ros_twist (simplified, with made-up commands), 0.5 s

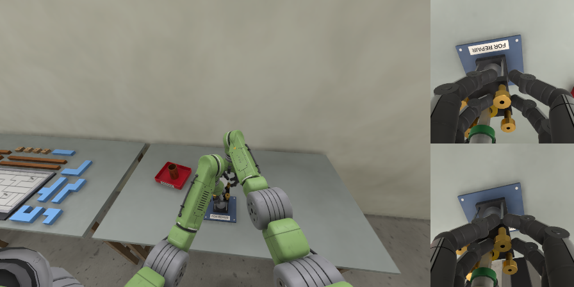R 609 -15 178, -11 2 -99, -19 -98 0, 2, tips 18 -10 144, 18 9 143, -18 18 147, -18 -18 147. L 514 54 177, 12 -2 -99, 19 98 0, 13, tips 18 15 146, 18 -14 147, -18 -17 147, -18 17 147. Base. Camera 120 9 842, 76 7 -64, 10 -100 0

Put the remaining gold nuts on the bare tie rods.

right_twist: {linear: {x: -0.006, y: -0.016, z: -0.007}, angular: {x: 0.00, y: 0.00, z: -1.13}}
right_gripper: {position: 0.000}
right_thumb: {thumb_x: 0.000, thumb_y: 0.002, thumb_z: -0.001}
right_index: {index_x: 0.000, index_y: -0.003, index_z: -0.001}
right_middle: {middle_x: 0.000, middle_y: -0.003, middle_z: -0.001}
right_ring: {ring_x: 0.000, ring_y: 0.003, ring_z: -0.001}
left_twist: {linear: {x: 0.007, y: 0.019, z: -0.007}, angular: {x: -0.01, y: -0.01, z: -1.12}}
left_gripper: {position: 0.013}
left_thumb: {thumb_x: 0.000, thumb_y: 0.000, thumb_z: 0.000}
left_index: {index_x: 0.000, index_y: 0.000, index_z: 0.000}
left_middle: {middle_x: 0.000, middle_y: 0.004, middle_z: -0.004}
left_ring: {ring_x: 0.000, ring_y: -0.005, ring_z: -0.003}
cmd_vel: {linear: {x: 0.000, y: 0.000}, angular: {z: 0.000}}
